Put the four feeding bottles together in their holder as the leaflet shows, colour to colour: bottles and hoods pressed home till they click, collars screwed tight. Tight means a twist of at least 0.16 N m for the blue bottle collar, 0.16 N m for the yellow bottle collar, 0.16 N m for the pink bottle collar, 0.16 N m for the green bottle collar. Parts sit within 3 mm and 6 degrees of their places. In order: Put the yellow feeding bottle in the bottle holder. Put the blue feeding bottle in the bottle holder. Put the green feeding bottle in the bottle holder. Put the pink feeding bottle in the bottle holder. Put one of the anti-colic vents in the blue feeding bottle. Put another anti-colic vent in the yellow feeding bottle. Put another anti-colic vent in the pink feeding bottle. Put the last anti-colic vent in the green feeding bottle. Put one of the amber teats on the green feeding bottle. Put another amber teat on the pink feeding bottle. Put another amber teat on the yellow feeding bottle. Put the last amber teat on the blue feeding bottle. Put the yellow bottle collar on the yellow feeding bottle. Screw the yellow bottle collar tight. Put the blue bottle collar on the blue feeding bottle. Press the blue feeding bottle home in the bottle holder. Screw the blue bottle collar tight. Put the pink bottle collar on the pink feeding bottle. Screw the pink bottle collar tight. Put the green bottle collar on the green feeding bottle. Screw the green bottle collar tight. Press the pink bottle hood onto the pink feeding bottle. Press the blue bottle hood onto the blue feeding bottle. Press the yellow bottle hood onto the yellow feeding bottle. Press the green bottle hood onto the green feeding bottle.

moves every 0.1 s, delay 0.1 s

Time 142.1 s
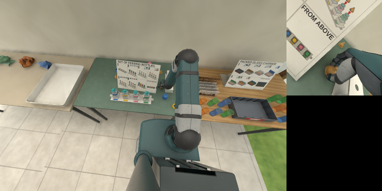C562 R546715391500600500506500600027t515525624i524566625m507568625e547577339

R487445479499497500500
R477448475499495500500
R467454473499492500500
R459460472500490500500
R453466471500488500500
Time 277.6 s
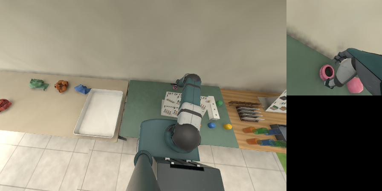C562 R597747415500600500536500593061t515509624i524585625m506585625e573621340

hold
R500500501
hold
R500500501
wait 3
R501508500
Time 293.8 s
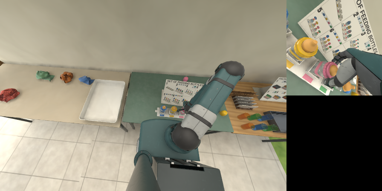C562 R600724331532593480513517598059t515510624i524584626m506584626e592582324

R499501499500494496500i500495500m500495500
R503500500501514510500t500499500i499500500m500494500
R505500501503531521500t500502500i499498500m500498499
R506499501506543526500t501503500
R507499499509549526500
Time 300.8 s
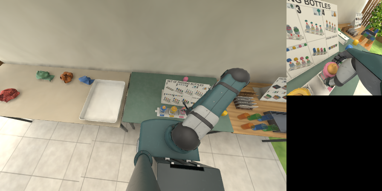C562 R601725331475595521593517533058t515511625i524584626m506584625e600587318

R497498507479448485500
R495499505482447482500
R494500504486448479500
R493500501489449476500
R493501500493454474500
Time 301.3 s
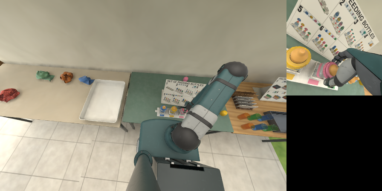C562 R600725331513597478535517592059t515510625i524584626m506584625e594581322

R493502499496461475500
R495501499498477484500
hold
R500500500500499499500
hold
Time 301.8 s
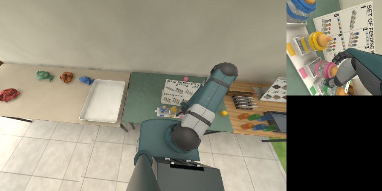C562 R600725331548587487495518598059t515510625i524584626m506584625e591586326

hold
R500501500t500504500i500496500m500495500
R501501500500503502500
R503500500501515511500t500504500i500495500m500495500
R505499501503530521500t500504500i500495500m500495500
R507499501506542526500t500500499i500499500m501500500
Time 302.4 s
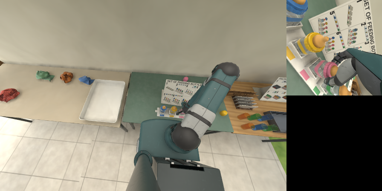C562 R600725331537591481507517598052t515513625i524580626m506580625e591585325

R507499500509549526500t501502500i500499500m500499500
R506500497512552523500t501503500
R505500495515553520500
R503501494519553517500t501503500i500498500m500497500
R502501492523551514500
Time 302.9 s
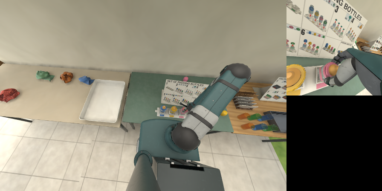C562 R601725331481598497578517560051t515514625i524580626m506581625e596581320

R500502492526545510500
R499503492526538507500t501502500m500497500
R498503494517523504500t500501500i499500500m500499500
R499502498505506501500t500499500i500501500m500501500
R500500502489486497500t499496500i500503500m500503500
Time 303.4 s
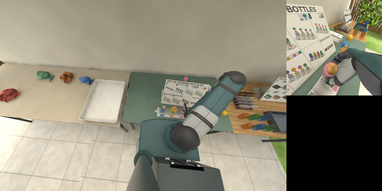C562 R601726330480586546598518509052t516514625i524580626m507582626e602592319

R500498505478470495500i500503500m500503500
R500497507474458491500
R498497507475451488500t500498500i500502500m500501500
R497498507479448485500m500499500
R495499505482447482500m500499500
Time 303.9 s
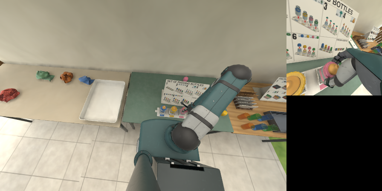C562 R601725331482598495576517562059t515510625i524584626m507585625e598582319

R494500504486448479500
R493501502489449476500
R493501500493454474500
R493501499496461475500t500504500i499496500m500495500
R495502498498477483500
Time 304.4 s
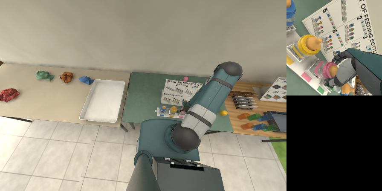C562 R600725331537591482507517598059t515510625i524584626m507584626e592583324

R499502500500494495500t500504500i500496500m500495500
R503501501501514511500t500504500i500500499m500499500
R505500501502531522500t500501500m500499500
R507499500506543526500t502503500i500499500m500498500
R507499500509549525500
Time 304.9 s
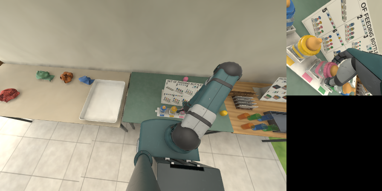C562 R600726331525594478520517596053t514513625i524581625m507580626e592584324

R506499498512552523500i500498500m500497499
R505500496515553520500
R503501494519552517500
R502502492523551514500
R500502492526546510500
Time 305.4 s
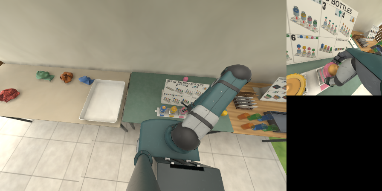C562 R601726331476597509587517546051t515514625i524580625m507580625e597582319

R498503492526538507500t500501500m500498500
R498503494517523504500m500499500
R499502497505506501500t500499500i500501500m500501500
R500500502490486497500t500496500i500503500m500502500
R500498505478470494500i500504500m500502500
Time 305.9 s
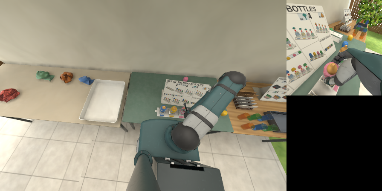C562 R601726330479588543598518511053t516513625i524581625m507582625e602592319

R500497507474458491500i500502500
R499497507475451488500m500501500
R497498506478448485500
R495499505482448482500
R494500504486448479500m499500500
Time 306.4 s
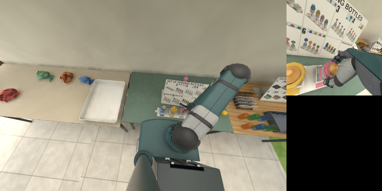C562 R601726331490599486564517575058t516510625i524583625m507584625e596581320

R493500502489449476500
R492501500493454474500
R493502499496461475500
R496501498498477483500
hold
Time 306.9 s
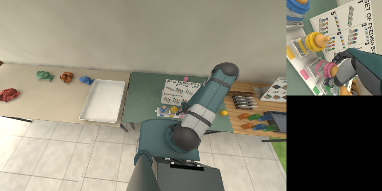C562 R600726331546587485497518598058t516510625i524583625m506584625e591586326

R500500500500499499500
hold
Rt500504500i500495500m500495500
R500501500
R500501500500503502500t500504500i500495500m500495500
R502500500501516512500t499504500i499500500m500495500
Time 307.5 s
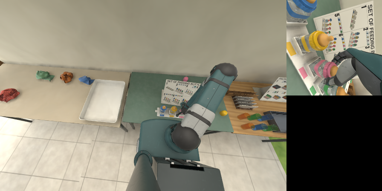C562 R600726331549586487495518598053t516513625i524580625m506580625e591587327

R505500501502531521500t500501500i500499500m500499500
R507499501506542526500t501502500i500498500
R507499499509549525500
R506500497512551523500
R505500496515553520500m500497500
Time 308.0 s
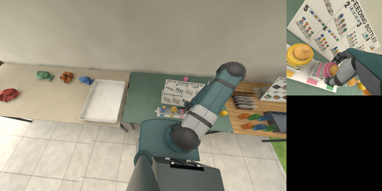C562 R600726331511597478536517592052t515513625i524580625m506580625e594581322

R504501494519553517500
R502502492523551514500
R500502492526546510500
R499502492526538507500i500499500m500498500
R498503494517522503500t500501500m500499500
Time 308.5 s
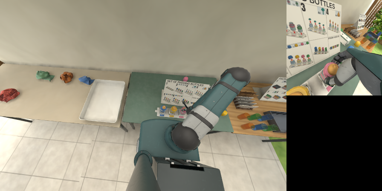C562 R601726331475593529595517525051t515514625i524580625m506581626e600587319

R498502498505506501500t500499500i500501500m500501500
R500500502489486498500t500496500i500503500m500503500
R500498505478470494500i500503500m500503500
R500497507475458491500
R499497507475451488500i500502500
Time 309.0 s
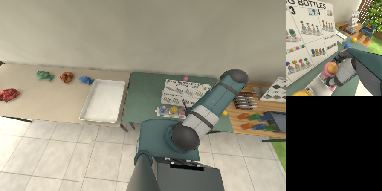C562 R601726331476593527595517527057t515511625i524582625m506584626e600587319

R497498507478448485500
R495499506482447482500
R494500504486447479500i499500500m500499500
R493500501489449476500
R493501499493454474500
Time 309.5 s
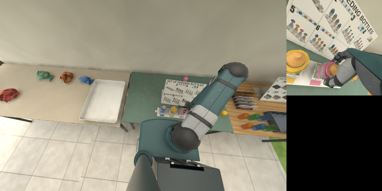C562 R600726331506597478542517589059t515510625i524584625m506585626e594581322

R493502499496462475500t500504500i500495500m500495500
R495502499499477484500m500495500
R499501500500494495500i500495500m500494500
R503500501501514510500t500504500i500501500m500494500
R505500501502531522500t500501500i500499500m500499500
